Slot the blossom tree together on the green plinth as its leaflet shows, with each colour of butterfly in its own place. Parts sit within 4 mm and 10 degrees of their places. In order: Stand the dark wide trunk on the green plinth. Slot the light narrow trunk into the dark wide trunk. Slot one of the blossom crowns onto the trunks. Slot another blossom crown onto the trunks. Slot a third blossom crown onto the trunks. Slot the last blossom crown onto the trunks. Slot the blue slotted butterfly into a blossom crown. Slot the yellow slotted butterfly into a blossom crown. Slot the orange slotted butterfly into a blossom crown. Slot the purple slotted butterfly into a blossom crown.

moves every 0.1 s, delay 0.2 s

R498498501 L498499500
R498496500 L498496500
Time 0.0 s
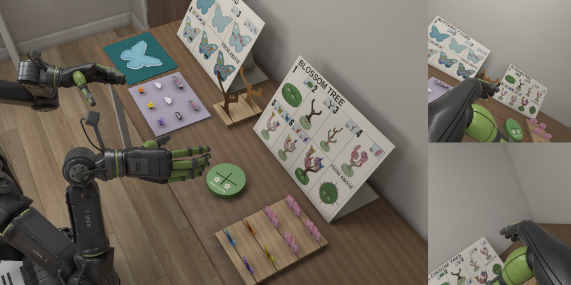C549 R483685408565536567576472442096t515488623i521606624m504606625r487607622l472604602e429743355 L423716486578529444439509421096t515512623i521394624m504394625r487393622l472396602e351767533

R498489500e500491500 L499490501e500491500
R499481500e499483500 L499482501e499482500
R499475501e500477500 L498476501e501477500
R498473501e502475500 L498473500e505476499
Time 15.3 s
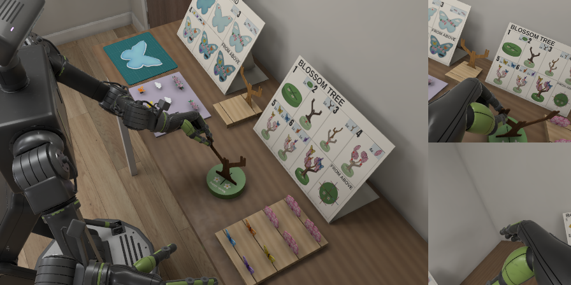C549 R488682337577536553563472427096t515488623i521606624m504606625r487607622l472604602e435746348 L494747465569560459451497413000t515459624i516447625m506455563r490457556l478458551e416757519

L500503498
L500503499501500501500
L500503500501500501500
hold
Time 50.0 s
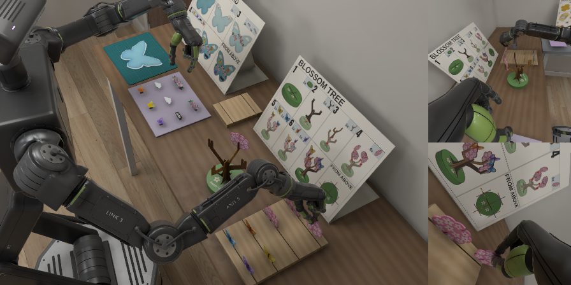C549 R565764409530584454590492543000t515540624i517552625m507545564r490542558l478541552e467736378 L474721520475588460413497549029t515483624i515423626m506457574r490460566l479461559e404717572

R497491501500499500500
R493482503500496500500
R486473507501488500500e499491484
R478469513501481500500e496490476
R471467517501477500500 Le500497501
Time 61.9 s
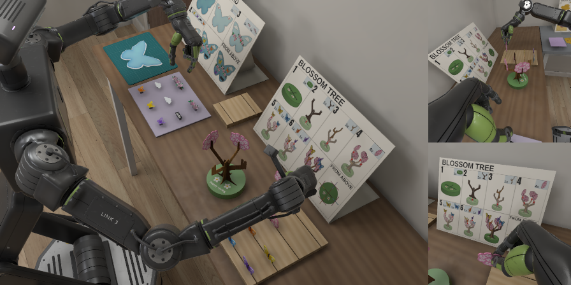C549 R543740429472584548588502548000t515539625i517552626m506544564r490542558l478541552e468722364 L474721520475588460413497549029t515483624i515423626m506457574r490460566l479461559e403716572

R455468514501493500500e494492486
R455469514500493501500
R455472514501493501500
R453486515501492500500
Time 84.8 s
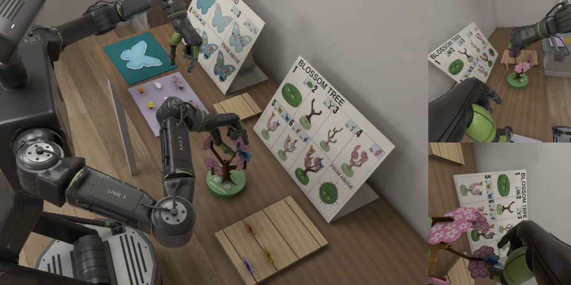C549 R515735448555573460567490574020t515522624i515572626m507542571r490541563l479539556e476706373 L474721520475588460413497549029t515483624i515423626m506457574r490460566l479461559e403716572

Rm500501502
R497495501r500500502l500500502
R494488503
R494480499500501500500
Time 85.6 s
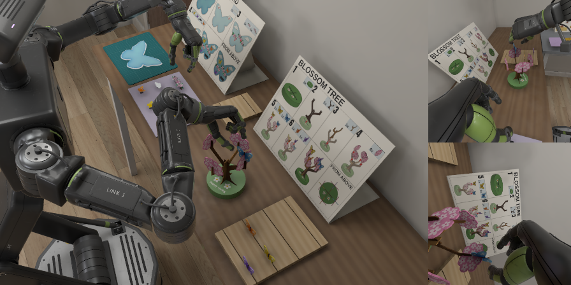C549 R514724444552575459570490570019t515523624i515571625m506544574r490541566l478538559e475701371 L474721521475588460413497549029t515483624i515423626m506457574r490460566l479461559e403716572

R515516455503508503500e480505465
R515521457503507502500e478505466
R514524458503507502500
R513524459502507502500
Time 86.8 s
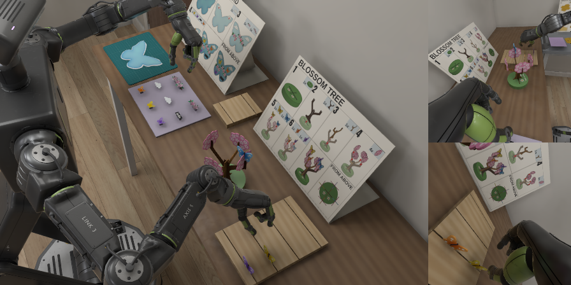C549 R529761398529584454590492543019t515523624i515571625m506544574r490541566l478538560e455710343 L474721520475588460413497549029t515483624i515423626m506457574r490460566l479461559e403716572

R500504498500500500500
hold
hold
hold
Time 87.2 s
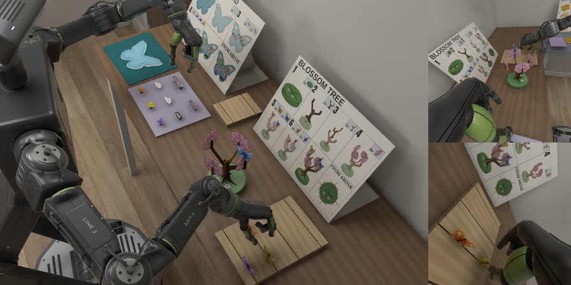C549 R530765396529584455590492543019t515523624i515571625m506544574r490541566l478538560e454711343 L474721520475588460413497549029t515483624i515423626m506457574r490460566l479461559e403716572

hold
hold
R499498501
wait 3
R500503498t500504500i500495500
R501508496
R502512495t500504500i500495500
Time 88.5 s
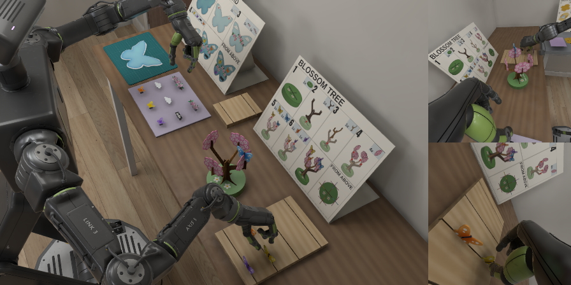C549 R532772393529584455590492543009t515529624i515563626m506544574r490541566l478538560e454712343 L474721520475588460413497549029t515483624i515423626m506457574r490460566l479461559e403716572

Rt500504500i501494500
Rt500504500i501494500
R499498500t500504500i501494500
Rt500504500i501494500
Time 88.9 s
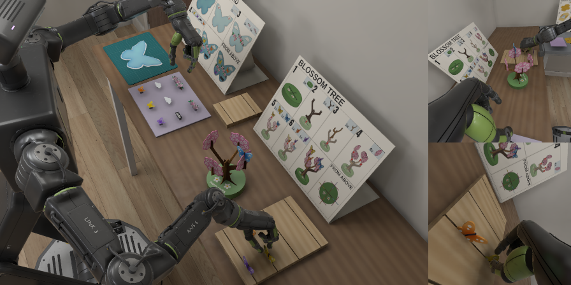C549 R532773393529584455590492543002t515533624i516557626m506544574r490541566l478538560e454712343 L474721520475588460413497549029t515483624i515423626m506457574r490460566l479461559e403716572

Rt500504500
Rt500504500i500497499
Rt500501500
Rt500505498i500495498m500500499r500500499l501501499
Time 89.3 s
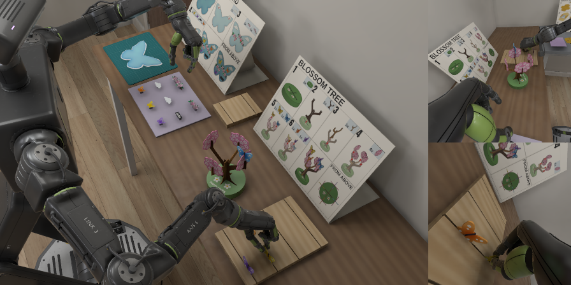C549 R532773393529584455590492543000t515537625i517551626m506544574r490541566l478538560e454712343 L474721520475588460413497549029t515483624i515423626m506457574r490460566l479461559e403716572

Rt501508497i501493498m500500497r500500497l501501497
hold
R498498500i501495498m500500497r500500497l501500497
R498493500i501494498m500500497r500500497l500500498
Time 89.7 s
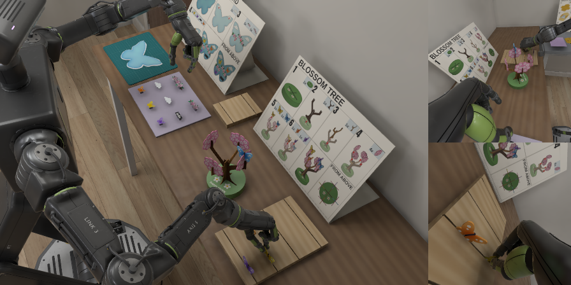C549 R532773393529584455590492543000t515537624i517550625m506544572r490541564l479539557e454712343 L474721520475588460413497549029t515483624i515423626m506457574r490460566l479461559e403716572

R499487501t500507498m500500497r500500497l500500498
R499484501m500500497r500500497l500500498
R499486500
R499491500t501507498m500500497r500501497l500501498
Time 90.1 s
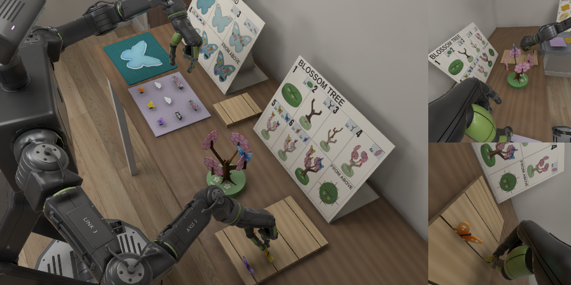C549 R532769393529584455590492543000t515537624i517550625m506544569r490541561l479539554e454710343 L474721520475588460413497549029t515483624i515423626m506457574r490460566l479461559e403716572

R499496500
hold
Rm500501498r499501499l500501499
R499498500
R498491501
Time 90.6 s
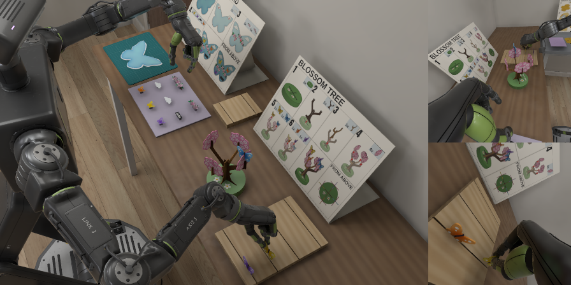C549 R532767393529584455590492543000t515537624i517550625m506544565r490542558l478541552e454710342 L474721520475588460413497549029t515483624i515423626m506457574r490460566l479461559e403716572

R497482504500499500500
R494471510500497500500
R490462516501496500500
R487458520500495500500
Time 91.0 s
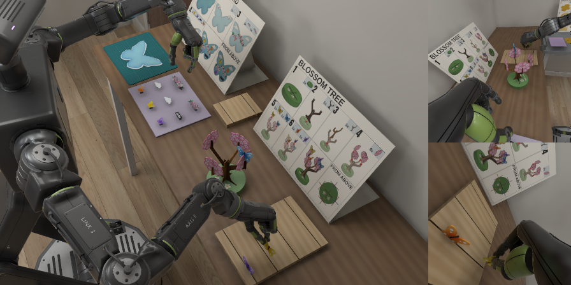C549 R531760395530584455589492545000t515537624i517550625m506545564r490542557l478541552e454708342 L474721520475588460413497549029t515483624i515423626m506457574r490460566l479461559e403716572

R485457524500495500500
R482461530500494500500
R480466535500494500500e516491514
R478472539500495500500e520493519
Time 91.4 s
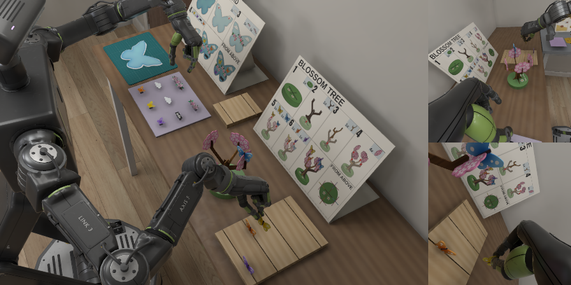C549 R525742406534585459585492552000t515537624i517550625m506545564r490542557l478541552e456705343 L474721520475588460413497549029t515483624i515423626m506457574r490460566l479461559e403716572

R476477541500495500500
R475480542500494500500
R476481542501495500500
R475481542501495500500
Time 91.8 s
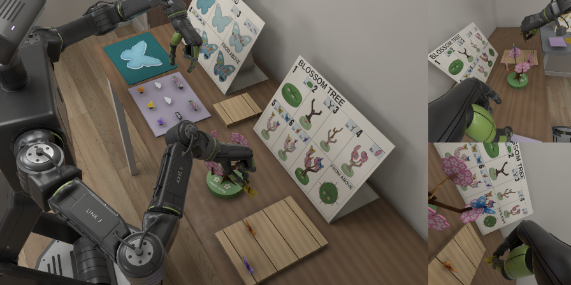C549 R515732424537585462580491559000t515537624i517550625m506545564r490542557l478541552e465702353 L474721520475588460413497549029t515483624i515423626m506457574r490460566l479461559e404716572

R475481542500495499500
R476482543500495500500e521489540
R475483543500494500500 Le501501499
R475487543500494500500
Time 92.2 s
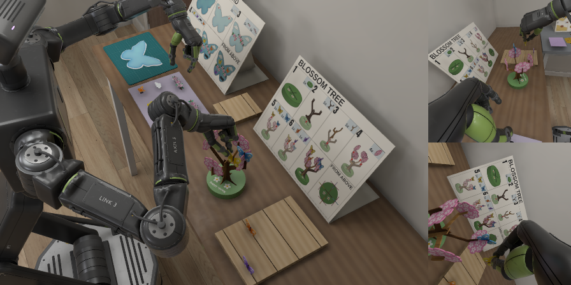C549 R505724443540585466575491565000t515537624i517550625m506545564r490542557l478541552e475700369 L474721520474588460413497549029t515483624i515423626m506457574r490460566l479461559e403716572

R475495543500495500500
R478502538501495499500e509499538
R481512530501496500500e505502528
R488515518e502508519
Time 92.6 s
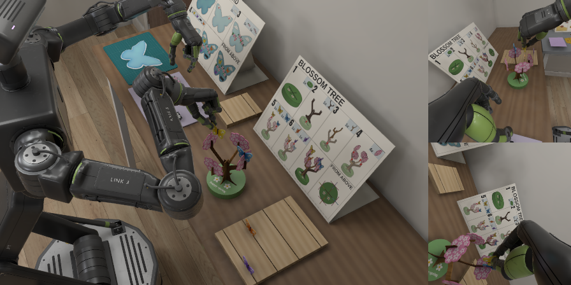C549 R495722462544584469570490571000t515537624i517550625m506545564r490542557l478541552e481698388 L474721521475588460413497549029t515483624i515423626m506457574r490460566l479461559e404717572

R495513507500499500500e501508506
R498510500500499500500
hold
hold
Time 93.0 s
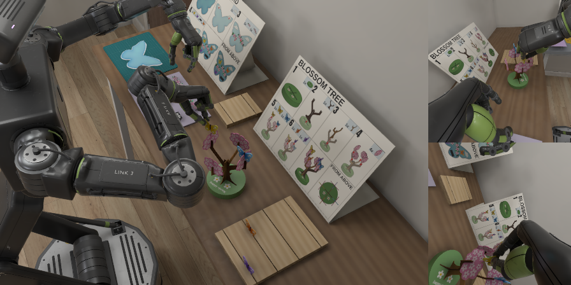C549 R492727467544585470568490573000t515537624i517550625m506545564r490542557l478541552e481701393 L474722521475588460413497549029t515483624i515423626m506457574r490460566l479461559e404717572

hold
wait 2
R500499498
hold
R499500498
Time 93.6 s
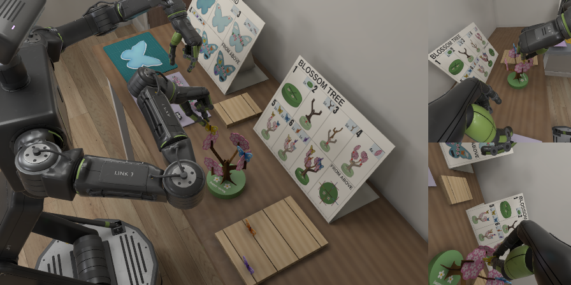C549 R492727467544585470568490573000t515537624i517550625m506545564r490542557l478541552e481701393 L474721521475588460413497549029t515483624i515423626m506457574r490460566l479461559e404716572

hold
R499499499
hold
R499500499500500499500
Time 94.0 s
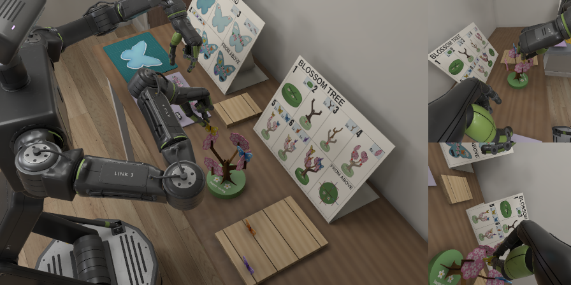C549 R492727467544585471568490573000t515537624i517550625m506545564r490542557l478541552e481701393 L474721520475588460413497549029t515483624i515423626m506457574r490460566l479461559e404716572

R499504499501501498500
R498507500501501498500
R498508500
R499508499
R500508499
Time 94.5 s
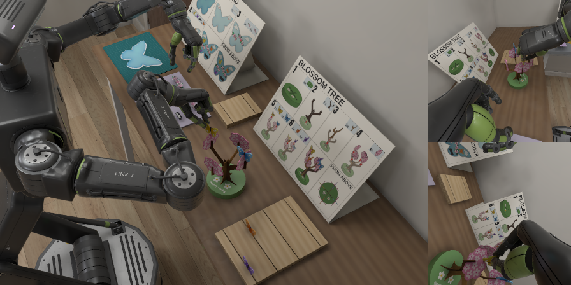C549 R492730467546584471568488572000t515537624i517550625m506545564r490542557l478541552e481703393 L474721520475588460413497549029t515483624i515423626m506457574r490460566l479461559e404716572

R500506499
R499504499
R499503499
R499501499
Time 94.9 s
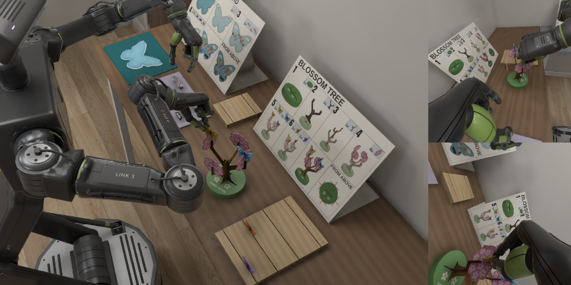C549 R492733467546584471568488572000t515537624i517550625m506545564r490542557l478541552e481704393 L474721520475588460413497549029t515483624i515423626m506457574r490460566l479461559e404716572

hold
hold
hold
Rt501504499i500497499
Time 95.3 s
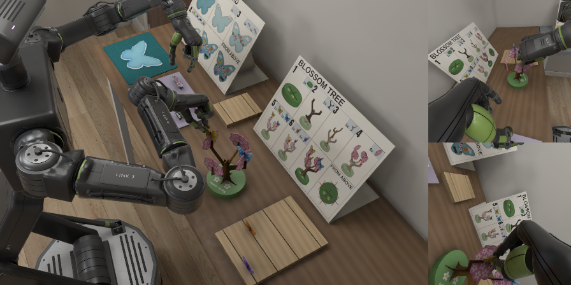C549 R492734467546584471568488572000t515537624i517550625m506545564r490542557l478541552e481705393 L474721520475588460413497549029t515483624i515423626m506457574r490460566l479461559e404716572

Rt500501500i500501500
Rt500498500i500502501
Rt500496500i499504501
Rt500490500i498517501m500499502r500500502l500500502
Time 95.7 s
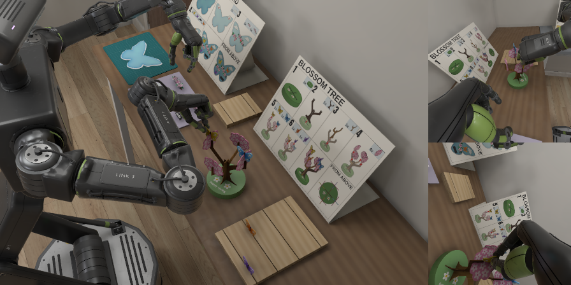C549 R492734467546584471568488572000t515536624i517550625m506545564r490542557l478541552e481705393 L474721520475588460413497549029t515483624i515423626m506457574r490460566l479461559e404716572

Rt500484500i498523500m500499505r500500503l501498503
Rt500490500i499517500m500498505r500499504l501497503
Rt500496500i499507499m500498504r500500504l501498503
Ri500499499m500499504l500499503
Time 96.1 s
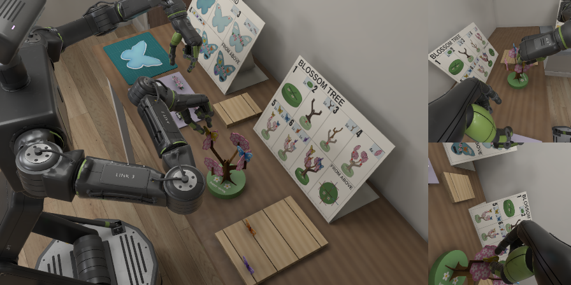C549 R492734467546584471568488572016t515524624i515568626m506544568r490542560l478540554e481705393 L474721520475588460413497549029t515483624i515423626m506457574r490460566l479461559e404716572

Rr500500502
Rr500500502l500500502
Rm500501502
Rr500500502l501500501
Rr500499501l501501501
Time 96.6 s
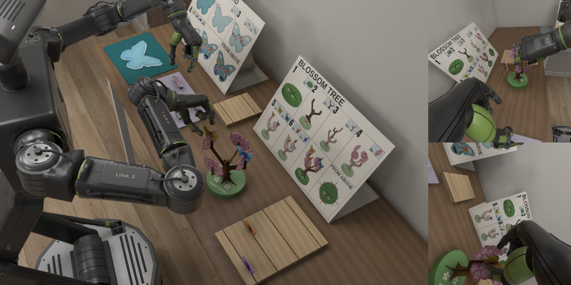C549 R492734467546584471568488572018t515523624i515570625m506543573r490542564l478538558e481705393 L474721520475588460413497549029t515483624i515423626m506457574r490460566l479461559e404716572

R497495500m500501501
R495488501r500499501
R498483495500501500500
R505483481499503500500
R513483468499504499500
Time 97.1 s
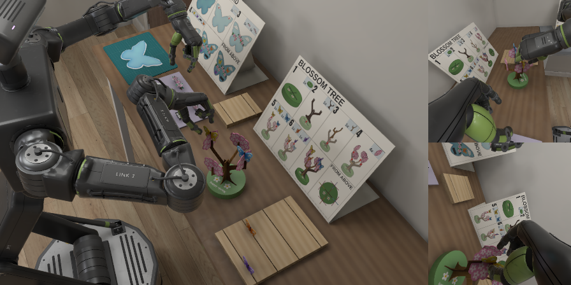C549 R491730467546584470569488572019t515523624i515570625m506544574r490540566l479539559e481703393 L474721521475588460413497549029t515483624i515423626m506457574r490460566l479461559e404716572

R520484460499505499500e493489462
R523485457498506500500
R523484457498505500500
R522483458499505499500
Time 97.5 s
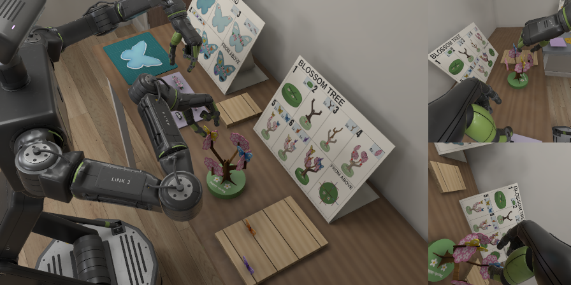C549 R498724453544583466573488567019t515523624i515570625m506544574r490540566l479539559e478698378 L474721520475588460413497549029t515483624i515423626m506457574r490460566l479461559e403716572

R522482459499505499500
R522489459498506499500
R521500460498507499500
R518517467498507500500
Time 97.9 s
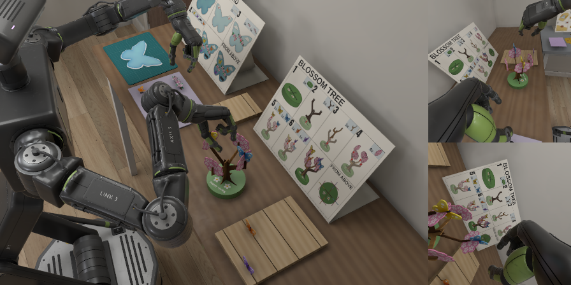C549 R508717434542582461578489562019t515523624i515570625m506544574r490540566l479539559e471697362 L474721520475588460413497549029t515483624i515423626m506457574r490460566l479461559e403716572

R513534478498506500500e490510486
R507545487498506499500
R504547492498506499500
R503548493498505499500
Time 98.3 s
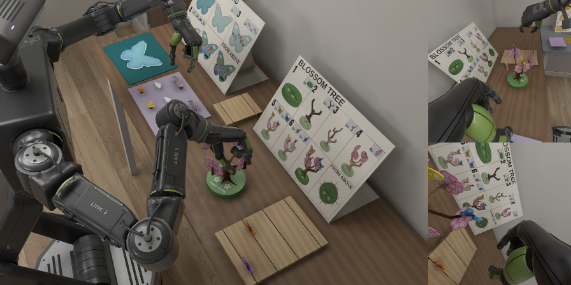C549 R515728421538581454584491554019t515523624i515570625m506544574r490540566l479539559e467701355 L474721520475588460413497549029t515483624i515423626m506457574r490460566l479461559e403716572

R504548493499505499500
R504547493499505499500
R503545493499504499500
R503537494499503500500e499512502
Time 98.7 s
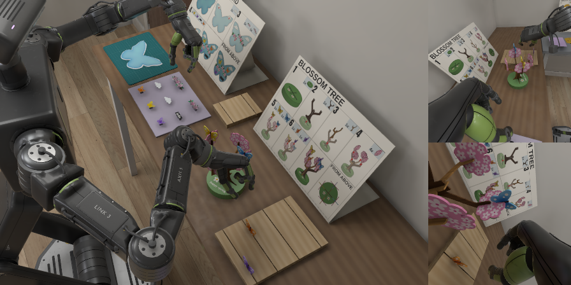C549 R517749418535579449588491547019t515523624i515570625m506544574r490540566l479539559e466711355 L474721520475588460413497549029t515483624i515423626m506457574r490460566l479461559e403716572

R502525495
R501513497
R500505498
hold
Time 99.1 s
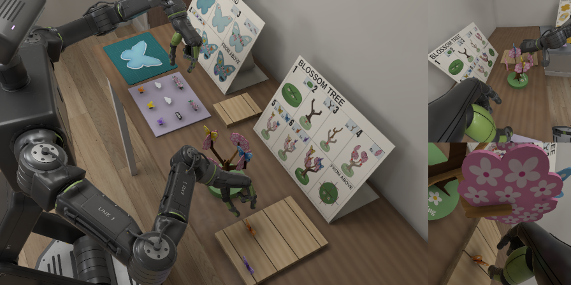C549 R519764415533578447590492544019t515523624i515570625m506544574r490540566l479539559e465715356 L474721520475588460413497549029t515483624i515423626m506457574r490460566l479461559e403716572

hold
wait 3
R499498501
hold
hold
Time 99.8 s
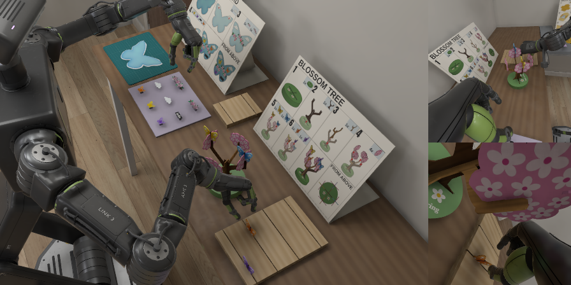C549 R519765415533578447590492544019t515523624i515570625m506544574r490540566l479539559e465715356 L474721520475588460413497549029t515483624i515423626m506457574r490460566l479461559e404716572

hold
R499504499t500505500i500496500
R500509498
R501512497t500505500i500496500
R502513496t500505500i500496500
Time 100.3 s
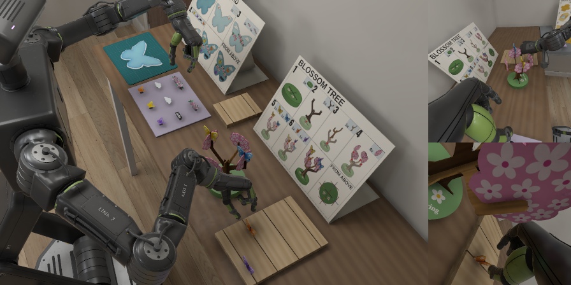C549 R519766415533578447590492544016t515525625i515569625m506544574r490540566l479539559e465716356 L474721520475588460413497549029t515483624i515423626m506457574r490460566l479461559e404716572

R501513496t500504500i500496500
R501511497t500504500i500495500
R500505498t500505500i500495500
Rt500505500i500495500
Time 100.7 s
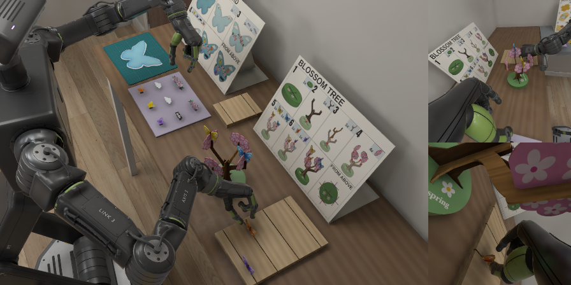C549 R520772414533578447590492544007t515531625i515564625m506544574r490540566l479539559e464718356 L474721520475588460413497549029t515483624i515423626m506457574r490460566l479461559e404716572

Rt500505500i501495500
R499499500t500505500i501495500
Rt500505500i501495500
Rt500505500i500495500
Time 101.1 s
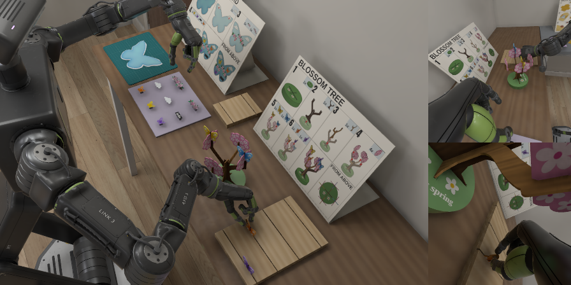C549 R520773413533578447590492544000t515537625i516558626m506544574r490540566l479539559e464718356 L474721520475588460413497549029t515483624i515423626m506457574r490460566l479461559e404716572

Rt500504500i500495500
Rt500504498i500496498
Rt501508497i501493497m500500497r500500497l500500498
R499498500
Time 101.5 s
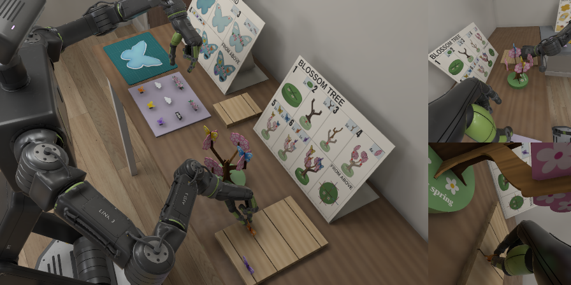C549 R520773413533578447590492544000t515540625i516554626m506544574r490540566l479539559e464718356 L474721520475588460413497549029t515483624i515423626m506457574r490460566l479461559e404716572

R499493500t501509498i501492498m500500497r500500497l500500497
R499488500m500500497r500500497
R499486500m500500497l501501498
R499486500m500500497r500500497l501501498
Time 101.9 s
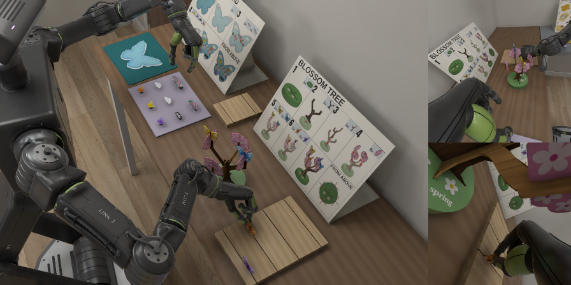C549 R520771413533578447590492544000t515541625i516554626m506544571r490540563l479539557e464717355 L474721520475588460413497549029t515483624i515423626m506457574r490460566l479461559e404716572

R499490500
Rm500500497r500501497l500500498
hold
hold
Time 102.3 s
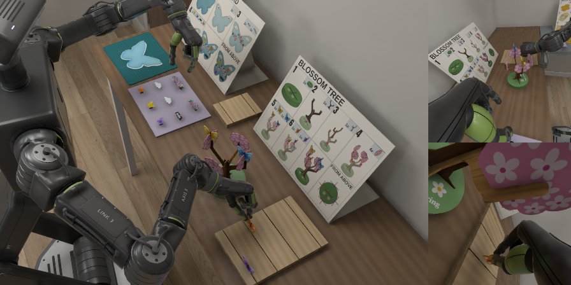C549 R520767413533578447590492544000t515542625i516554626m506544567r490540560l479540554e464716355 L474721520475588460413497549029t515483624i515423626m506457574r490460566l479461559e404716572

R498491500499498501500m500501499r500501499l500501499
R498483500498495504500
R497480501496489509500e500481493
R496479503495484514500e500479493
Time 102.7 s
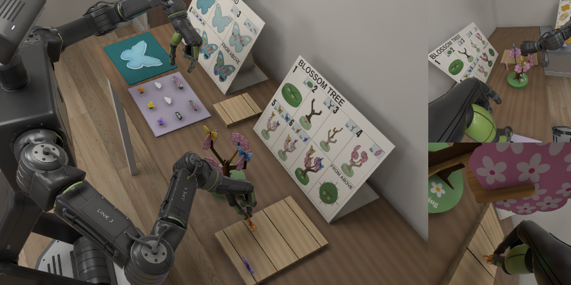C549 R520764413533578447588495547000t515542625i516554626m506545565r490542558l478541553e464714354 L474721520475588460413497549029t515483624i515423626m506457574r490460566l479461559e404716572

R496477503494481516500
R496477503493479517500
R496477503493479518500
R495477504493479518500
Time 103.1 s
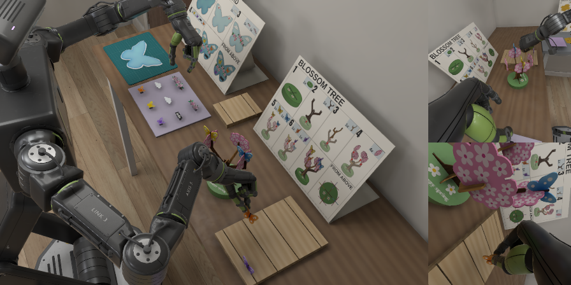C549 R519754415529581448570519569000t515542625i516554626m506545565r490542558l478541552e463705351 L474721520475588460413497549029t515483624i515423626m506457574r490460566l479461559e404716572

R494477505493479517500
R493478506494478516500
R491480507498476514500
R488481508502475513500
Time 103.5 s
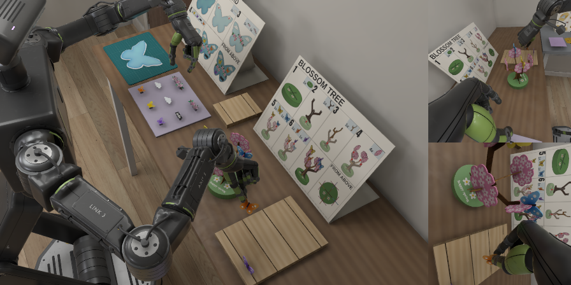C549 R516745417524582449537541583000t515542625i516554626m506545565r490542558l478541552e466700354 L474721520475588460413497549029t515483624i515423626m506457574r490460566l479461559e404716572

R485483509505474511500
R484485511508474508500
R484487511510475506500
R484487511512476505500
